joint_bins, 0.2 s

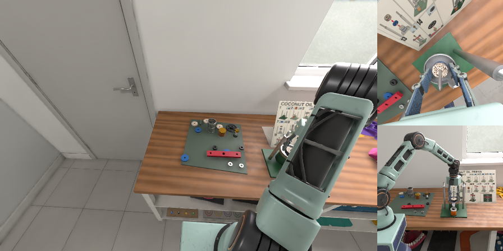R joints 33 49 -12 81 11 51 -22, 473 -380 113, 0 0 -100, -44 -90 0, 54. Torso joints 399. Base. Camera 1 139 738, 70 4 -71, 6 -100 0

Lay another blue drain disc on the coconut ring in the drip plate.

128 127 128 128 128 129 128 100 128 128 128 128
